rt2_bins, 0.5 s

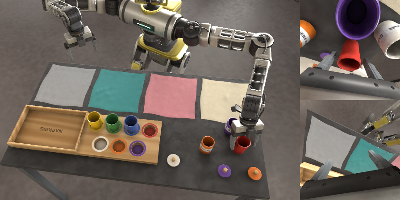R 341 -200 172, 0 0 -100, -87 50 0, 110. L 342 625 58, 29 23 -93, -63 78 0, 83. Base. Camera 902 507 1003, -49 -29 -82, -51 86 0

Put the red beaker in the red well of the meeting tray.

0 128 128 128 128 128 128 0 128 128 128 128 128 128 87 128 128 128
